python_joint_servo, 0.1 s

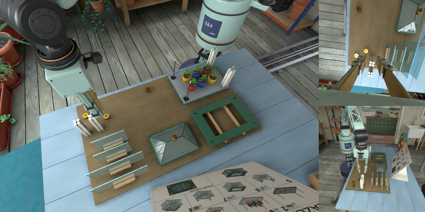R joints -2 55 65 0 59 28, 1020 30 170, 1 0 -100, 43 90 0, 39. Torso joints 167. Base. Camera 1085 399 680, -37 -34 -86, -66 75 -1
arm.servo_j([-0.032, 0.965, 1.138, -0.002, 1.032, 0.482])
arm.gripper.move(0.039)
torso.move(0.167)
base.move(0.000, 0.000, 0.000)

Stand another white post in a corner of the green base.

arm.servo_j([-0.034, 0.962, 1.141, -0.003, 1.031, 0.484])
base.move(0.027, -0.013, 0.000)
